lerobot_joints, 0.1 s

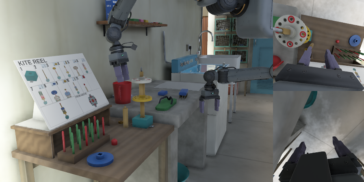R joints 9 -7 -40 76 -2 -87 42, 388 52 704, 0 0 -100, 0 -100 0, 94. L joints -4 113 -35 97 -57 28 138, 256 620 958, -15 -15 -98, -70 72 0, 46. Torso joints 444. Base. Camera -897 925 1147, 93 -30 -21, -31 -95 -3
{"right_j1.pos": 9.0, "right_j2.pos": -7.4, "right_j3.pos": -39.6, "right_j4.pos": 75.7, "right_j5.pos": -2.2, "right_j6.pos": -87.3, "right_j7.pos": 42.4, "right_grip.pos": 100, "left_j1.pos": -4.1, "left_j2.pos": 113.5, "left_j3.pos": -34.9, "left_j4.pos": 97.2, "left_j5.pos": -57.0, "left_j6.pos": 28.4, "left_j7.pos": 138.2, "left_grip.pos": 49, "t1.pos": 443.7, "forward.pos": 0.0, "left.pos": 0.0, "turn_left.pos": 0.0}

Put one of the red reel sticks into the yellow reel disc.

{"right_j1.pos": 9.0, "right_j2.pos": -7.4, "right_j3.pos": -39.7, "right_j4.pos": 75.9, "right_j5.pos": -2.1, "right_j6.pos": -87.5, "right_j7.pos": 42.4, "right_grip.pos": 100, "left_j1.pos": 1.7, "left_j2.pos": 114.0, "left_j3.pos": -47.5, "left_j4.pos": 96.0, "left_j5.pos": -49.0, "left_j6.pos": 25.7, "left_j7.pos": 135.4, "left_grip.pos": 33, "t1.pos": 442.6, "forward.pos": -0.2, "left.pos": 0.0, "turn_left.pos": 0.0}
